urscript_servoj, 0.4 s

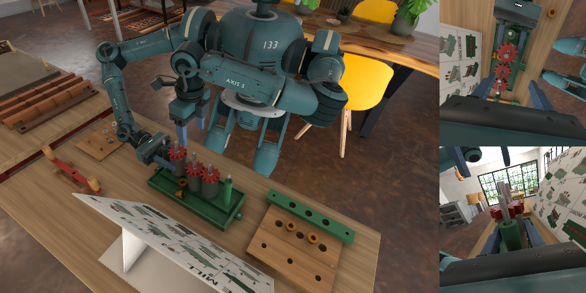R joints 68 58 -103 99 17 42 -135, 441 -100 909, 16 99 -1, 99 -16 0, 47. L joints 97 5 -80 84 96 -101 -17, 424 -53 1031, 0 0 -100, -99 14 0, 70. Torso joints 360. Base. Camera 846 181 1475, -66 -24 -72, -38 92 5
servoj([1.1861, 1.0146, -1.7988, 1.7293, 0.2930, 0.7400, -2.3503]) # right
rq_move(145) # right
servoj([1.7001, 0.0800, -1.3933, 1.4735, 1.6810, -1.7668, -0.2970]) # left
rq_move(93) # left
set_torso([0.360])
set_base([0.000, 0.000, 0.0000])

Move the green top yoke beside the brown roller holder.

servoj([1.1833, 1.0170, -1.7944, 1.7325, 0.2980, 0.7442, -2.3552]) # right
rq_move(168) # right
servoj([1.7012, -0.0331, -1.4347, 1.3240, 1.6601, -1.7236, -0.3405]) # left
set_base([0.000, 0.000, -0.0001])
